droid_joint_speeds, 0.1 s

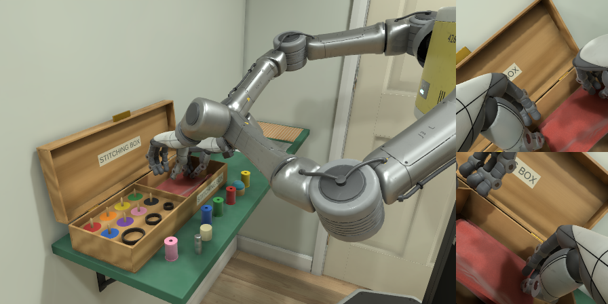R joints 80 23 -96 74 -153 69 -73, 747 -25 30, 32 -7 -94, 92 -20 33, 4, tips 17 41 134, 25 61 136, 6 61 136, -11 62 132. L joints 46 34 -46 91 35 -55 30, 766 114 101, 16 -9 -98, -87 45 -19, 19, tips 16 -33 134, 25 -68 136, 6 -68 135, -11 -69 131. Torso joints 740. Base. Camera 490 875 498, 14 -91 -39, -99 -17 3

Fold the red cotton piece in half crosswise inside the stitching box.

[-0.01, -0.01, -0.01, -0.01, -0.01, 0.00, 0.01, 0.96, 0.000, 0.000, 0.000, 0.000, 0.000, 0.000, 0.000, 0.000, 0.000, 0.000, 0.000, 0.000, 0.02, 0.02, 0.01, 0.06, 0.02, -0.09, 0.03, 0.79, 0.000, 0.000, 0.000, 0.000, 0.000, 0.000, 0.000, 0.000, 0.000, 0.000, 0.000, 0.000, 0.000, 0.000, 0.000, 0.00]
